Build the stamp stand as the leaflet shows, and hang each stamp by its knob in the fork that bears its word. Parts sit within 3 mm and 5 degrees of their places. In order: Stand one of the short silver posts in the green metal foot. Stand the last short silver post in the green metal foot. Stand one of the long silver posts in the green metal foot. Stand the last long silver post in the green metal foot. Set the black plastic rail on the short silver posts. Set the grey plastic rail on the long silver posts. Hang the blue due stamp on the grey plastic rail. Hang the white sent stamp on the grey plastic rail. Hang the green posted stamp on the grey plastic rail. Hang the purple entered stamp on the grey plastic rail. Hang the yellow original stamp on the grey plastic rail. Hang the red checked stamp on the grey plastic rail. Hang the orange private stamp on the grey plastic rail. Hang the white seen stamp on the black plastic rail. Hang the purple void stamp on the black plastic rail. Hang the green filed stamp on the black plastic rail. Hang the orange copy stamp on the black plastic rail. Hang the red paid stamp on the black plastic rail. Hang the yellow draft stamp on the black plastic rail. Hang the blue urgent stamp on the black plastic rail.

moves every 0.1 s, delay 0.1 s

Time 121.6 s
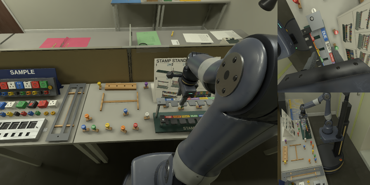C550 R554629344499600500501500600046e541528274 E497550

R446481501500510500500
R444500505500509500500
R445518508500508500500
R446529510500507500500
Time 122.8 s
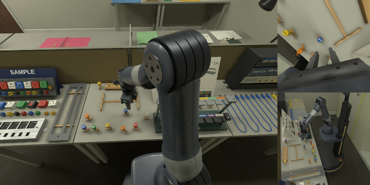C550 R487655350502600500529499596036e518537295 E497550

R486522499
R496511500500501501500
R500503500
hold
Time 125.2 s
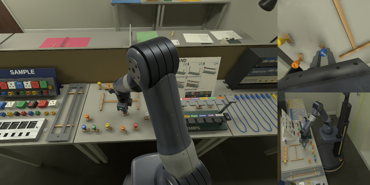C550 R481670351501600500521500598022e509545305 E497550

R504488498500496500500
R508475495500491500500
R515464490500481501500
R521458486500471500500
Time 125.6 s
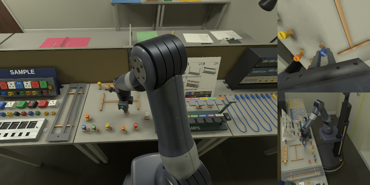C550 R484663349501600500511500599022e511542302 E497550

R524455483500466500500
R525456481500465500500
R526458480500464500500
R526462479499464499500
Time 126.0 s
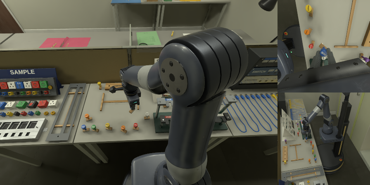C550 R494643342500600501460499592022e523532285 E497550

R527463478499464499500
R527467477500464500500
R528471476500464500500
R529475475500464499500
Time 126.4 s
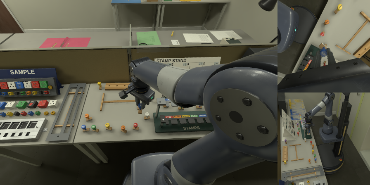C550 R505628332500600502418499557022e535527266 E497550

R529481474499465499500
R529486474499465499500
R529492480500464500500
R530499488500463500500
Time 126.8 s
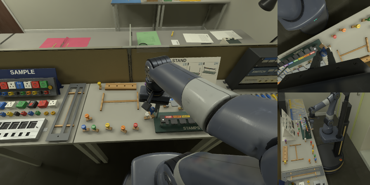C550 R520620320500600501400500499022e542529244 E497550

R529506499499465499500
R529511507499464499500
R530515515500463499500
R529518521501465500500
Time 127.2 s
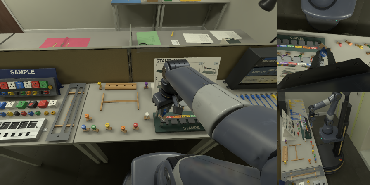C550 R531623321500600500412500453022e540529243 E497550

R527521525500466500500
R524521527500469499500
R517516523501478499500
R510510517501488500500
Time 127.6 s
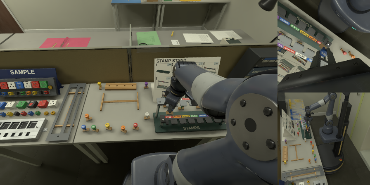C550 R543632332500600500446500416022e538527261 E497550

R504504509501495500500
R501501503
hold
hold
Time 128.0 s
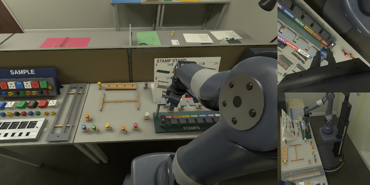C550 R544634334500600501450501414022e538527264 E497550

hold
hold
R499500500
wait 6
R500500507
R500501514
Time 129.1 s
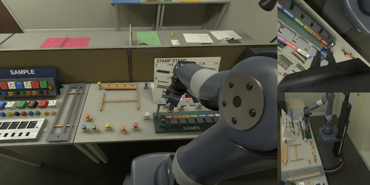C550 R544634335500600501449500414022e538527266 E497550

R500502518
R500502518
R500503512
R500505505
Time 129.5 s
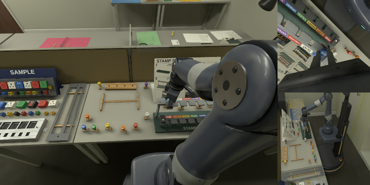C550 R543634341500600500449500414022e538528271 E497550

hold
R501501500
hold
hold
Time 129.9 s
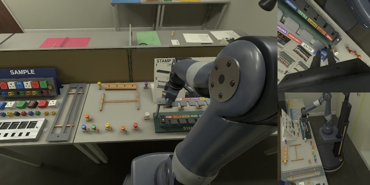C550 R544636343500600500449500414022e538528273 E497550

R500500500500500500510
R500500500500500500509
hold
hold
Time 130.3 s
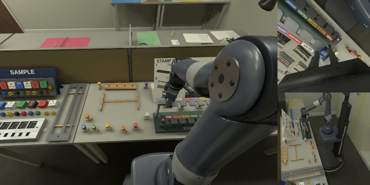C550 R543636343500600500449500414031e538528274 E497550

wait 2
R499490499
R496480499500500500505
R483477500500501499500
R467479501499502499500
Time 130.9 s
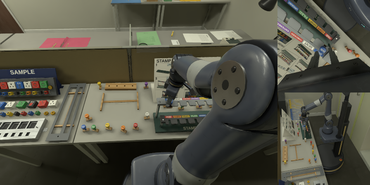C550 R542630343500600501449501414036e538528271 E497550

R453487501498503497500
R447496502497504496500
R452514501495507494500
R463531500494509492500
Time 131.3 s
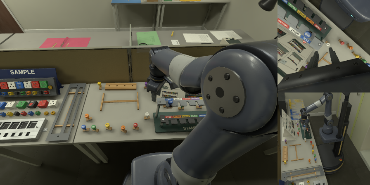C550 R521627344506600497445501417036e535528271 E497550

R478547499492510490500
R493555499491511490500
R503556499492511492500
R507550498493509493500
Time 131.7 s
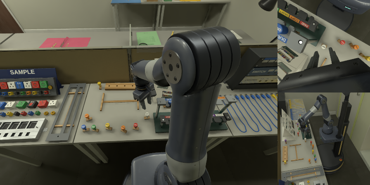C550 R513648343519597483432500427036e526534291 E497550

R507537498495506495500
R504523499498503498500
R502511499
hold
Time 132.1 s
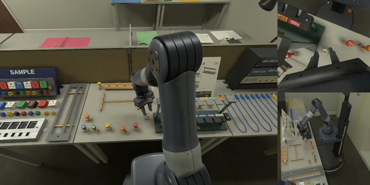C550 R515663343523594475426500432036e520542306 E497550

hold
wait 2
R501508500
R501516500
R501516500
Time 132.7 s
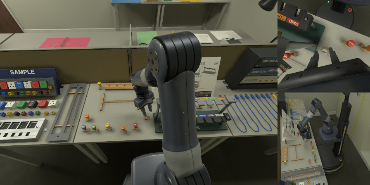C550 R515664343523594475426500432036e520543307 E497550

R500512499
R501507499
R501502500
hold
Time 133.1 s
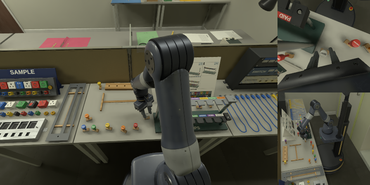C550 R515670343523594475426500432036e519546311 E497550

R500500499500500500464
hold
hold
hold
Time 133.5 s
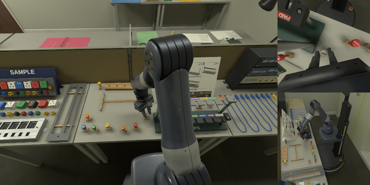C550 R515670343523594475426500432024e518546311 E497550

hold
hold
R500489497
R499478492
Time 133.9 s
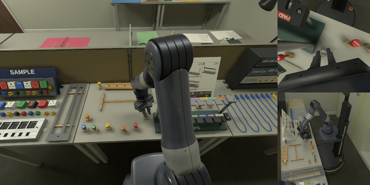C550 R515670343523594475426500432022e518546311 E497550

R497468483
R496462475500501500500
R501457471
R509456471500501500500
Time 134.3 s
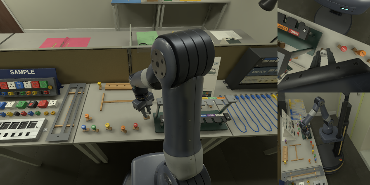C550 R514652333523594476426501433022e523535294 E497550

R520458474499502500500
R531464479499503500500
R541471487499503500500
R549479495500502499500
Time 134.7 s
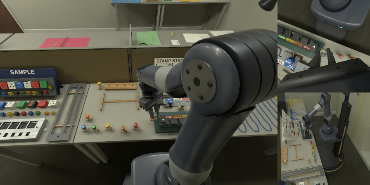C550 R524638324521594475424500435022e531529279 E497550

R552487504500502499500
R552494512500502499500
R548499518
R541502520500501499500
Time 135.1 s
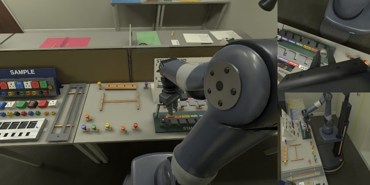C550 R546633327521594474422500438022e536528272 E497550

R528503518
R515503515
R506501508
hold
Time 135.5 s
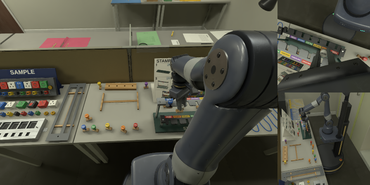C550 R556634333521594473421500438022e539529279 E497550

R501500500
hold
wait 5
R499500507
R498500515
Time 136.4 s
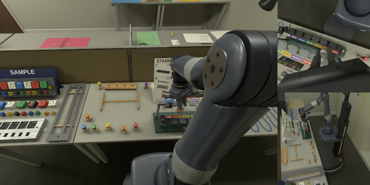C550 R557634334522594474421501438022e539530280 E497550

R499501519
R499501518
R499503512
R500506506
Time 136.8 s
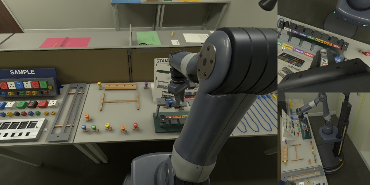C550 R556634342522594473421501438022e539532287 E497550

hold
hold
hold
R500500499500500500510
R500500499500500500509
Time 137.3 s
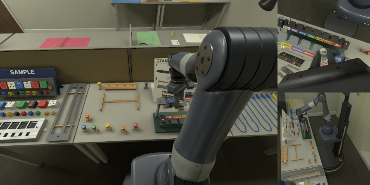C550 R556635343522594473421501438022e539532289 E497550

hold
R501500500
hold
hold
hold
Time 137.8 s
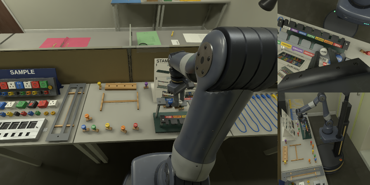C550 R556636343522594473421501438031e539532289 E497550

R500499499500500500469
hold
hold
hold
hold
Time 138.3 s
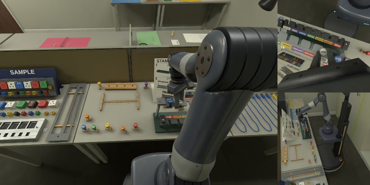C550 R556636342522594473421501438022e539532288 E497550

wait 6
R500498500
R500495500
R500496500500502500500
R500498500500503500500
R500500500500504500500
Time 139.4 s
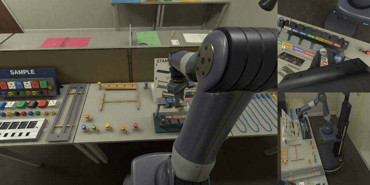C550 R556634343521594473421501439022e539532288 E497550

R500500500500504500500
R500500501500504500500
R500500501500504500500
R500500501500503500500
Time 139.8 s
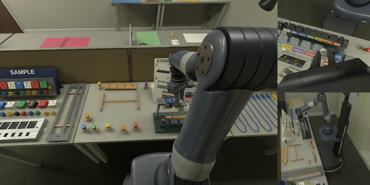C550 R556634343520594472417501444022e539532289 E497550

R500499500500503500500
R500499500500504500500
R500500500500504500500
R500502500
